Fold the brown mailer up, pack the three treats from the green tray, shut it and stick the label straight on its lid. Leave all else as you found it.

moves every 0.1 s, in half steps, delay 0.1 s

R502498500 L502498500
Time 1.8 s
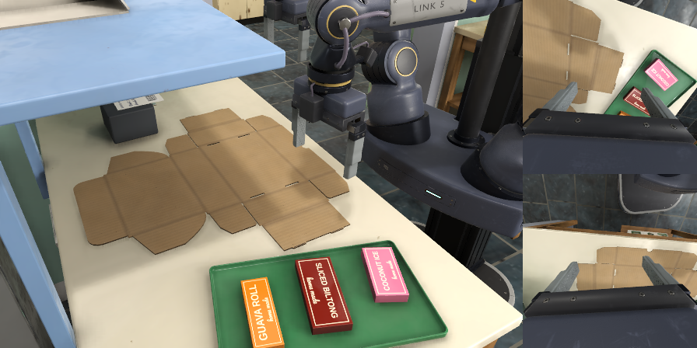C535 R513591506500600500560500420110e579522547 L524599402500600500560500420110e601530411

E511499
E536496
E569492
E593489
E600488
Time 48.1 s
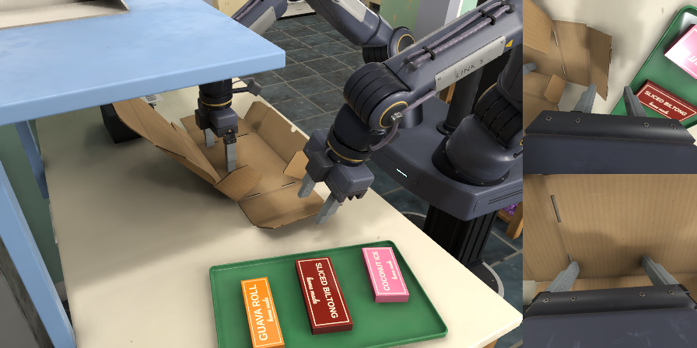C535 R475635460499600499546500411109e521550518 L520618390471594519542531415040e605530406

L494578515521502507468e479542450
L482538538523500512500
L479512548525498513500
L479500548523500512500
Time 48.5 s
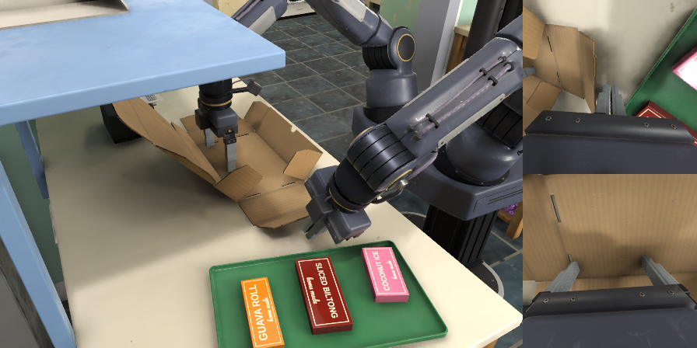C535 R475635460499600499546500411109e521550518 L519631394467587536539547421000e601538396

L481480540516500508500
L485462533511500506540
L485456537511500506540
L482454538512500507540
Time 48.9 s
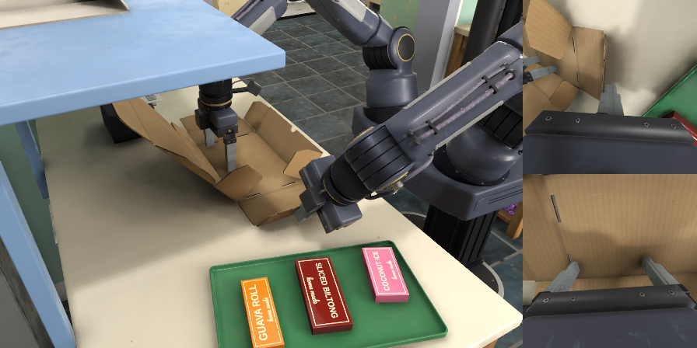C535 R475635460499600500546500411109e521550518 L515627401462581545536558427000e601539394

L480458546519500508540
L476466551521500511540
L474484554525500513540
L473498556525500513531
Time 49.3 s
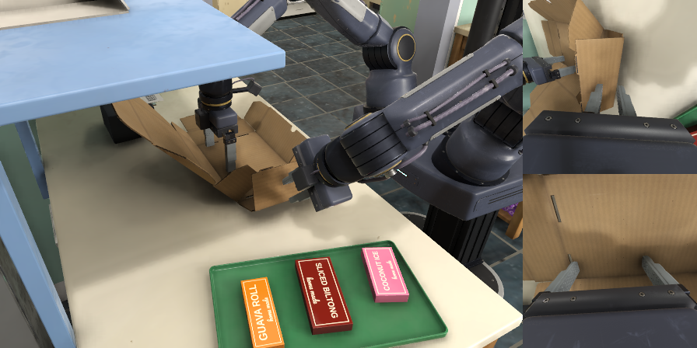C535 R475635460499600500546500411109e521550518 L511619410457572555532569435032e603539394

L474504559519500508500
L475502557
L475498557
L476498555
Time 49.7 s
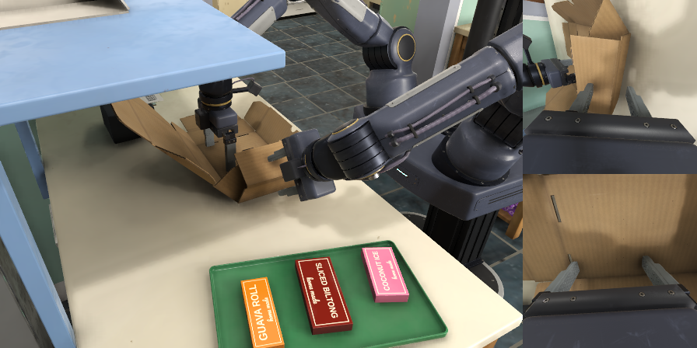C535 R475635460499600499546500411109e521550518 L505619421454563562529577443057e600542392

L475496557
L477494553
L486494536
L498496508
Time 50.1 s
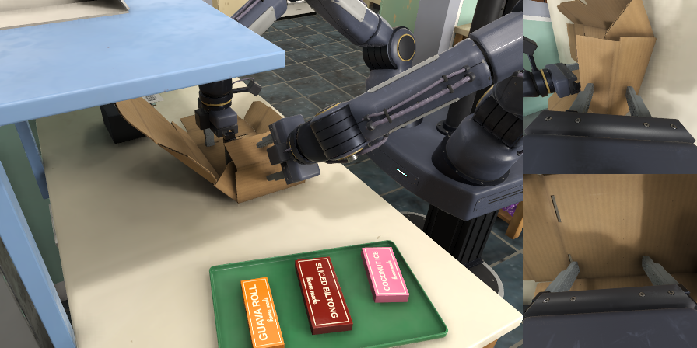C535 R475635460499600500546500411109e521550518 L500618431454564562529577443057e595541395

L518494466
L533484434497500501500
L539456421481500492500
L536426431462500482484
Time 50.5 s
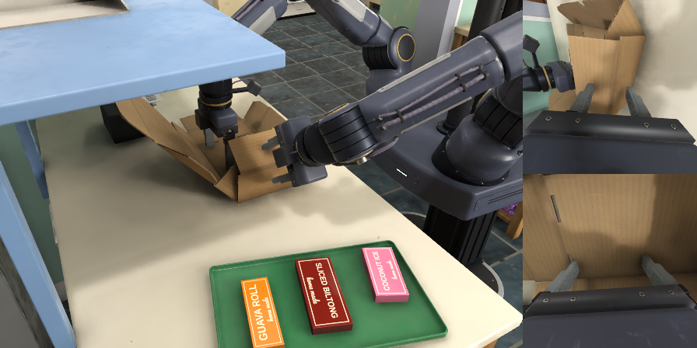C535 R475635460499600500546500411109e521550518 L504616423454565561529576442056e598540394

L526422459448500475500
L521438477440500473500
L515464492434500470500
L511478501432498471500
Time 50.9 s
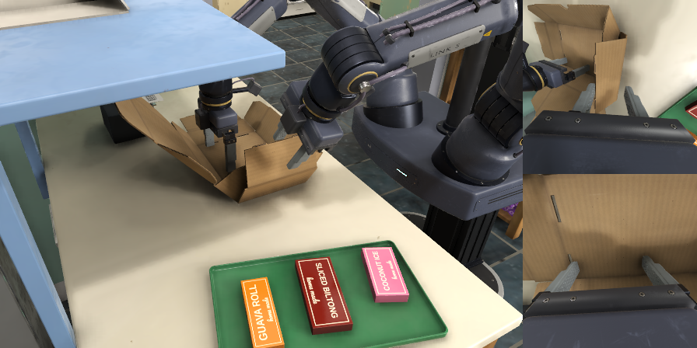C535 R475635460499600500546500411109e521550518 L509603415468589533539544419043e603530406

L508486506432498471500
L509484509435498473500
L505488507456498481500
hold
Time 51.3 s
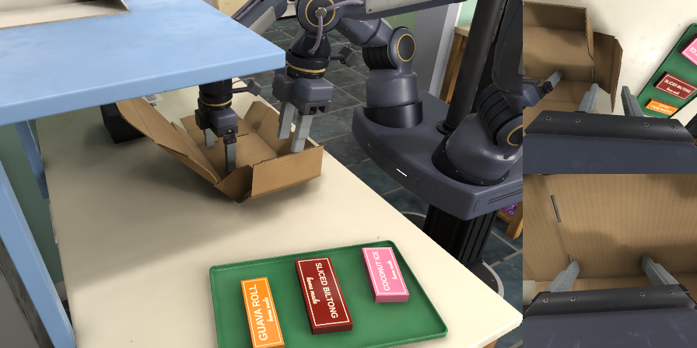C535 R475635460499600500546500411109e521550518 L511600417486599490544498410040e597526418

hold
hold
L501518494506500505500
L499538488516500508500
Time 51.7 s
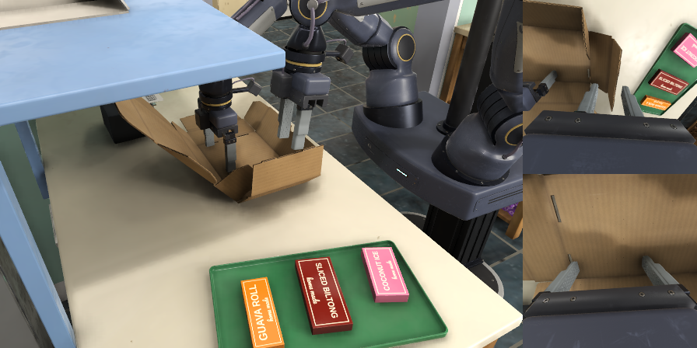C535 R475635460499600500546500411109e521550518 L511600417487598487544494411040e595526421

L499552484521500511500
R506510505 L499546488519500510460
R508484506 L501528494512500507500
R511458508501504498460 L504510493505502503500
